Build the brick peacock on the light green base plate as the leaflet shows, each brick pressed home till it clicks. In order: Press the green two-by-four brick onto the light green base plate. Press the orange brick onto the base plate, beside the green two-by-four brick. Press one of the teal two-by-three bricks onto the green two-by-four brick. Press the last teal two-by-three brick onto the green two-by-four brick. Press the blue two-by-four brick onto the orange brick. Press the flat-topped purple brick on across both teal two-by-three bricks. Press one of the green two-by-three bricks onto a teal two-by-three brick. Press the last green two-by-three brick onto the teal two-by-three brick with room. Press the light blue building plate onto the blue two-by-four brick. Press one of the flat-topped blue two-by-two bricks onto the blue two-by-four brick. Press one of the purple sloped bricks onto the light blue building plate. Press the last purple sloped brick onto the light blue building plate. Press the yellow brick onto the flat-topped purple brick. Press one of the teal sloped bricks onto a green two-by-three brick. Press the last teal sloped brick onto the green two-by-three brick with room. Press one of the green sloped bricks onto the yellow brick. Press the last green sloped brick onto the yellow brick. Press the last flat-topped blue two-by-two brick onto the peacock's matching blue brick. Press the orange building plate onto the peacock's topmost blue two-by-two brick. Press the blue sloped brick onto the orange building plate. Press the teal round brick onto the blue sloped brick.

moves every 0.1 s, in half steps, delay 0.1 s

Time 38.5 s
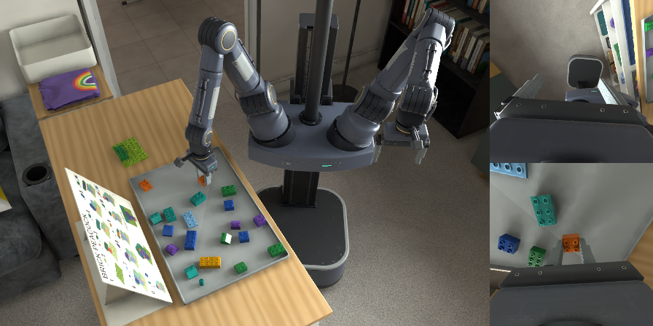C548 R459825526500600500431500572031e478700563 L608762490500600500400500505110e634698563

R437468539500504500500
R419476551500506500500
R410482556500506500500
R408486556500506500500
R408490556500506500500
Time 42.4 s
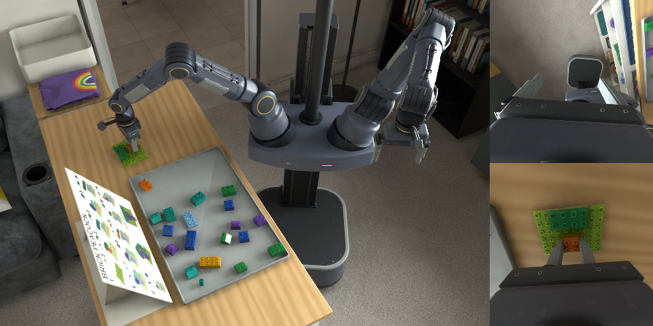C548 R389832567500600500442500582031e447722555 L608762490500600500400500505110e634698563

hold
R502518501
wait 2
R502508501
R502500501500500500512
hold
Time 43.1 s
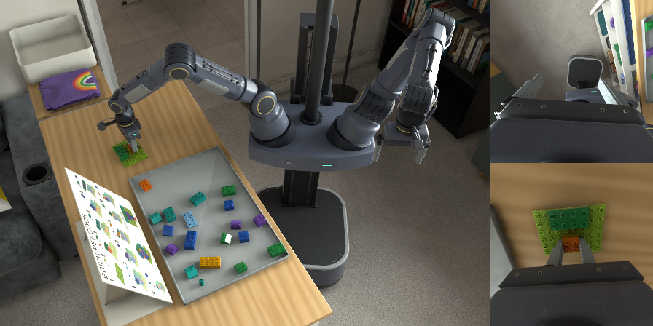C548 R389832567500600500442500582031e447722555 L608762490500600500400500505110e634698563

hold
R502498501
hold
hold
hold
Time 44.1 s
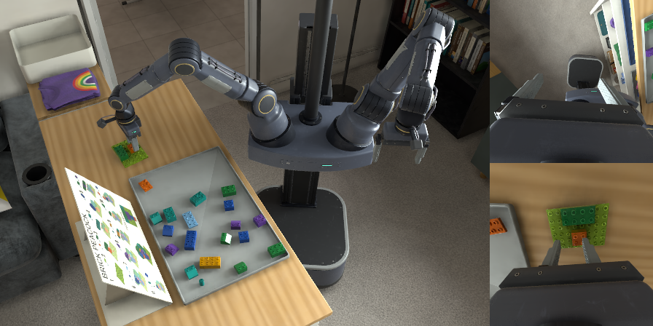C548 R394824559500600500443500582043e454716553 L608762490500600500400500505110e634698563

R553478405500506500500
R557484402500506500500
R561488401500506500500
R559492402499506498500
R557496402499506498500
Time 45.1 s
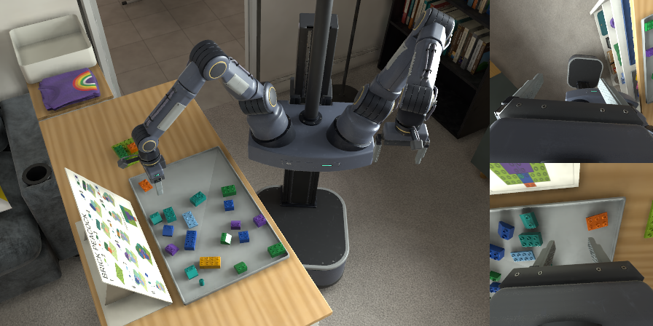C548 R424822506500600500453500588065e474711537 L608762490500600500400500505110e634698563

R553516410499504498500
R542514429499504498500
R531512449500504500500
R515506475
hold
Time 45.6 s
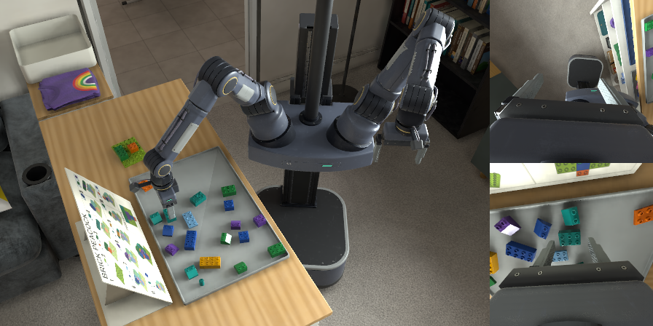C548 R434826489500600501456499590065e480715527 L608762489500600500400500505110e635698563

hold
hold
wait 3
R499498502
hold
hold
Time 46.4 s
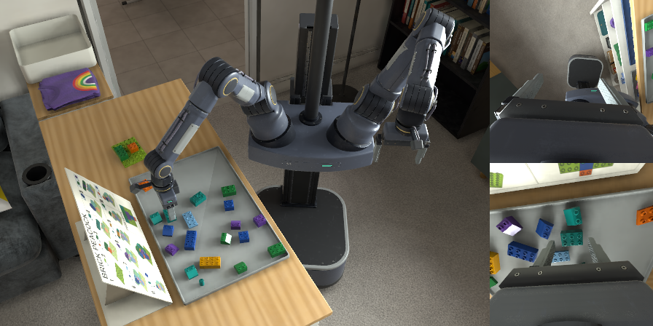C548 R434826489500600500456500590065e479715527 L608762490500600500400500505110e635698563

hold
R501514504500502500500
R501530504
R501532504500502500500
R501524504498502501500
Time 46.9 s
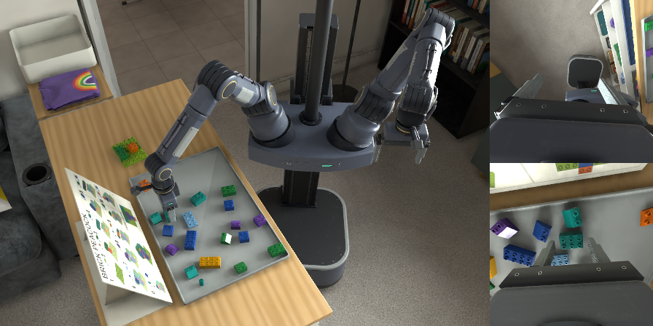C548 R434830489500600500457500590065e478718525 L608762489500600500400500505110e635698563

R501512504
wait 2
R502498501500500500460
R502500501500500500460
R501500502500500500460
hold
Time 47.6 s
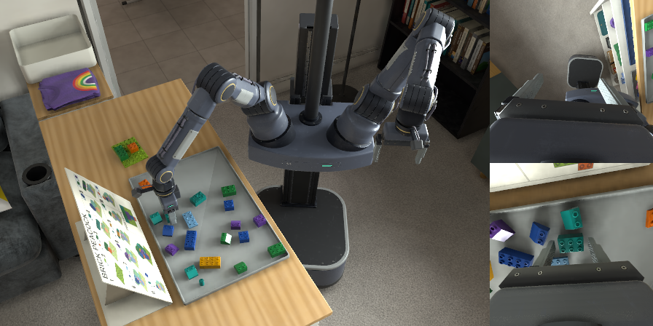C548 R434832489500600500458500591051e478718524 L608762490500600500400500505110e635698563

R501498502500500500460
R501498502500500500490
R501498502500500500490
R501498502500500500490
R501500502
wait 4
R501474502
R496450507
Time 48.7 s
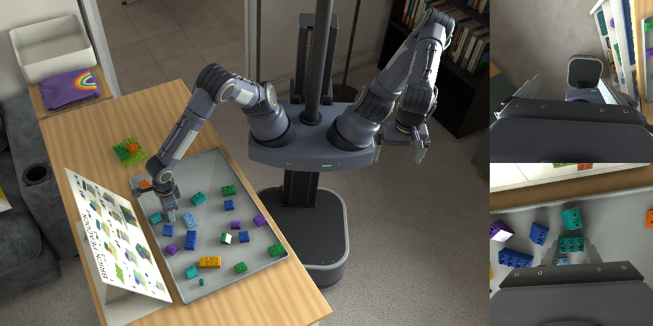C548 R434829489500600500458500591047e478718525 L608762489500600500400500505110e635698563

R482444524500498500500
R467454545500496500500
R451468568500494500500
R437474585500494500500
R431482593500494500500
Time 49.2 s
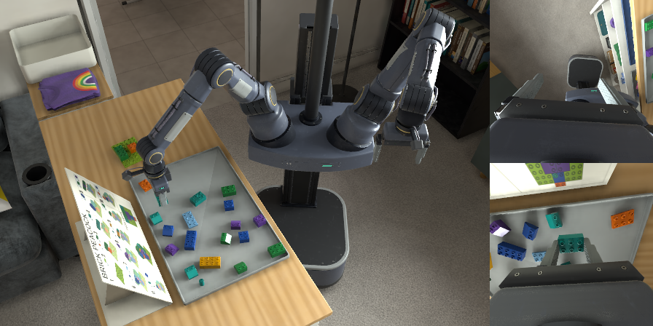C548 R423820503500600500454500589047e474711536 L608762490500600500400500505110e635698563

R431486593500494500500
R433490591500492500500
R433494591501492502500
R433500591501494502500
R431504593500494500500
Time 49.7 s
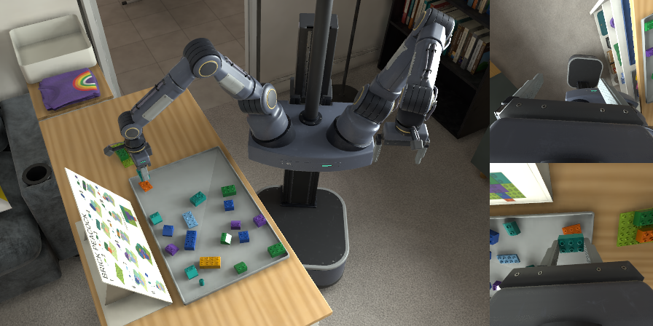C548 R403818529500600500448500585047e464712545 L608762490500600500400500505110e634698563

R431508593500492500500
R433512591501492502500
R434516588501494502500
R442518580500494500500
R457518560e462532505
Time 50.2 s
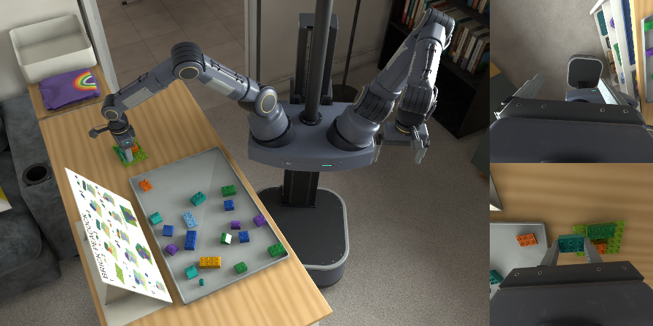C548 R385823552501600500443500582047e452720550 L607762489500600500400500505110e634698563

R474516539501498502500
R489508518501498502500
R498500507
hold
hold
hold
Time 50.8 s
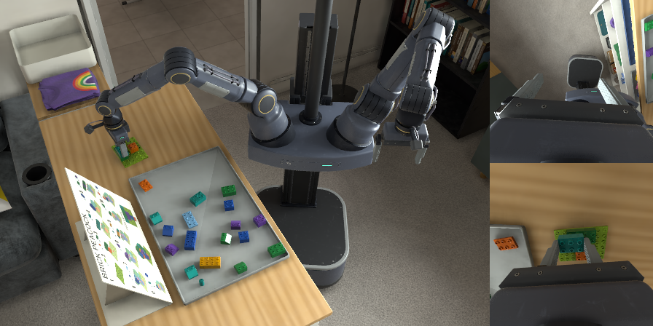C548 R383824555500600500442500581047e448723550 L607762490500600500400500505110e634698563

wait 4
R504500501
R504504501
R502504501
R501504502
R501504502
R502504501
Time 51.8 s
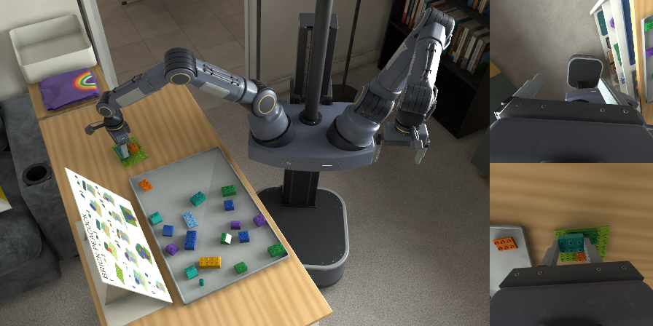C548 R383826555500600500442500581047e448724550 L608762490500600500400500505110e634698563

R502502501
R502504501
R502506501
R502510501
R502516501499500498500
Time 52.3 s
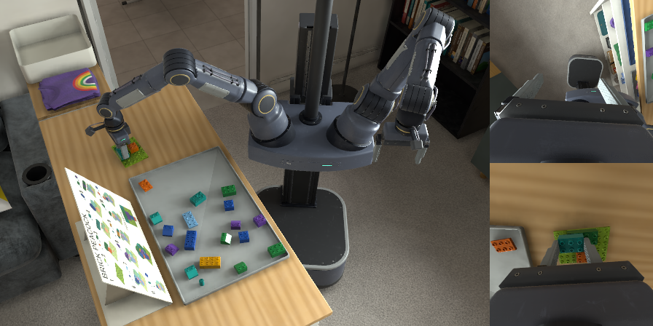C548 R383827555499600500442500581047e447724550 L608762490500600500400500505110e634698563

R502520501
hold
R502516501
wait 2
R502508501
R502500501500500500512
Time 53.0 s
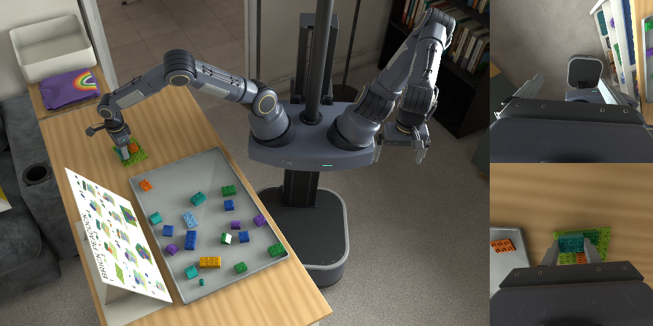C548 R383828555500600500442500581047e447725550 L608762490500600500400500505110e634698563

R502498501
hold
hold
hold
hold
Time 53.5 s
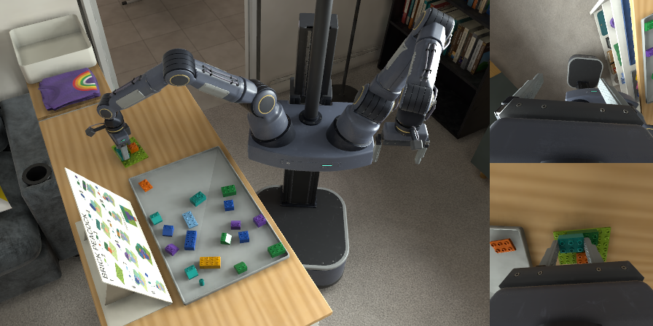C548 R383828555500600500442500581059e447724550 L607762490500600500400500505110e634698563

hold
hold
R506476500500500500490
R513454494
R535454477500498500500
R560466462500496500500
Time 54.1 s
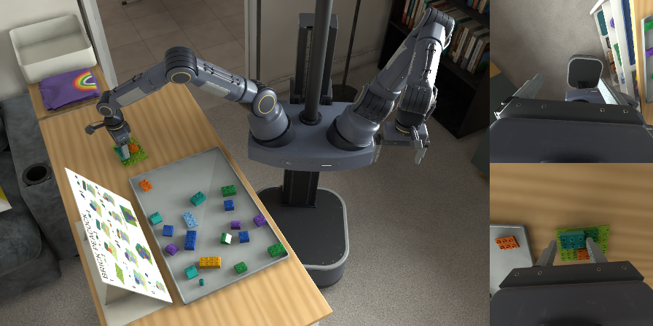C548 R386821552500600500441500581059e452719551 L607762490500600500400500505110e634698563

R578478448500494500500
R591484440500494500500
R592490438500494500500
R592494438499494498500
R596498436499494498500
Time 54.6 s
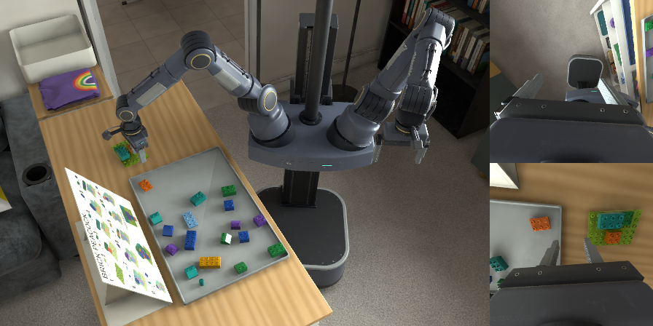C548 R409817536500600500437500578049e466708553 L608762489500600500400500505110e634698563

R594502437500494500500
R594506437500494500500
R592510438499494498500
R592514438499494498500
R590516438500494500500e531498472
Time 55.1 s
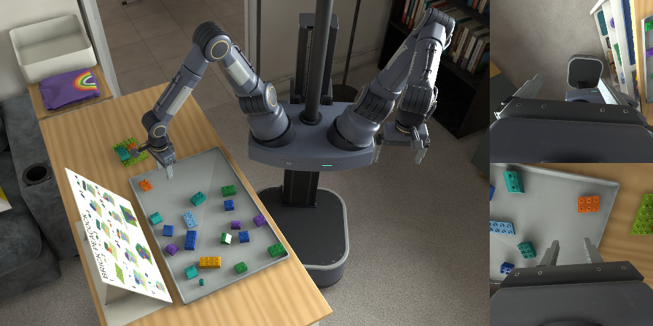C548 R434820519500600500433500574049e475703552 L608762489500600500400500505110e634698563

R590520438500494500500
R585522442500494500500
R568520455
R549514469498496499500
R527506484
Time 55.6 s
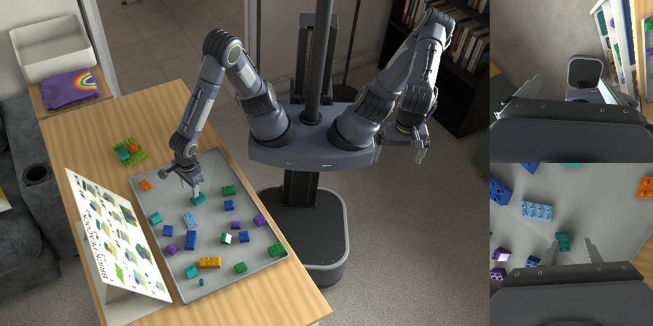C548 R454825506500600500430500571049e483704544 L608762489500600500400500505110e634698563

hold
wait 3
R501500502
R499500502
R499500502
hold
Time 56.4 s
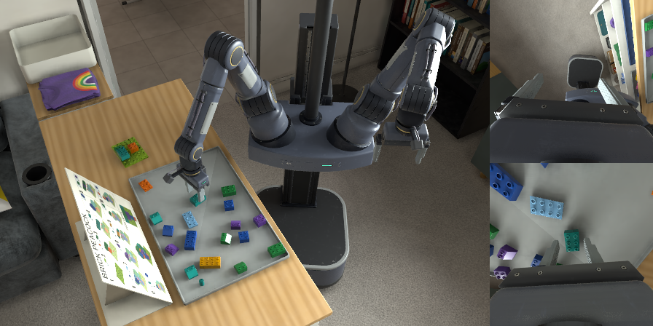C548 R455825505500600500429500571049e483704543 L608762490500600500400500505110e635698563

hold
R501514502500502500500
R501530504
R501534504
R501526502
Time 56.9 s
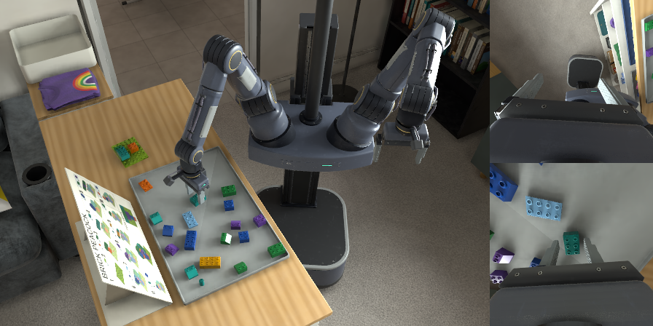C548 R455831505500600500430500571049e482706539 L608762489500600500400500505110e634698563

R501512502500502500500
hold
hold
R501498502500500500460
R501500502500500500460
R499500502500500500460
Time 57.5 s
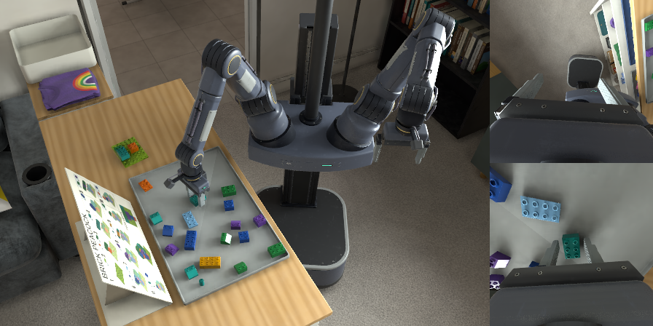C548 R455832505500600500430500572049e481707538 L608762490500600500400500505110e634698563

hold
R501498502500500500466
hold
hold
hold
R501500502
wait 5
R499474502
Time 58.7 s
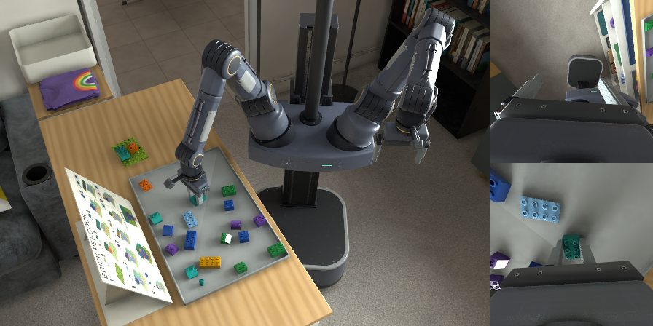C548 R455832505500600500430500572031e481707538 L608762490500600500400500505110e635698563

R495450506498496501500
R482446516498490501500
R465458529500482500500
R447468540500472500500
R434476553500464500500
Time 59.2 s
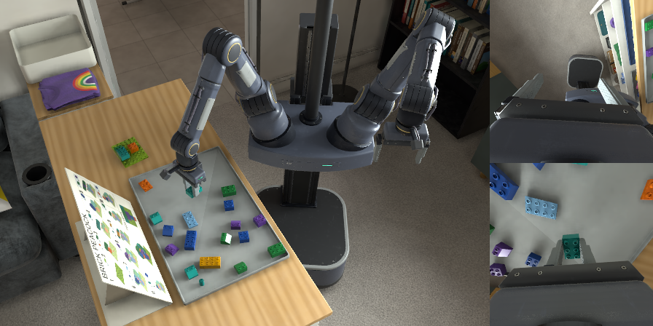C548 R449822509500600499424501564031e479702550 L608762490500600500400500505110e634698563

R427480557501462502500
R427482557501462502500
R429484556500462500500
R429486556500462500500
R427488557501460502500
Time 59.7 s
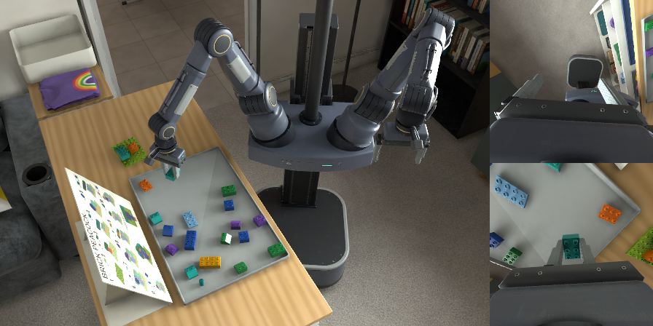C548 R428817525501600499405501531031e473703558 L608762490500600500400500505110e634698563

R429490556501460502500
R430492558500462500500
R430494558500462500500
R428498559501460502500
R429500556501462502500
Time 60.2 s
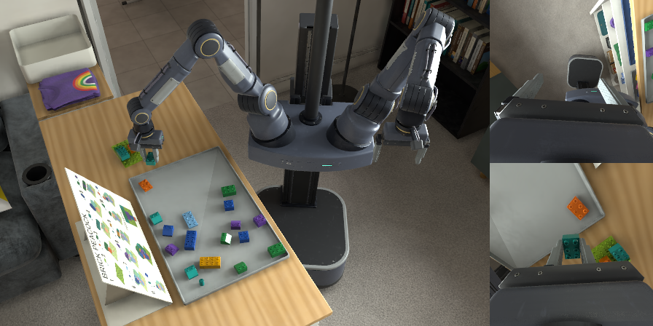C548 R410815539501600500400501499031e465707559 L608762489500600500400500505110e634698563

R429500556500462500500
R427502557500460500500
R428506559501460502500
R428508559499460502500
R431508556499462502500
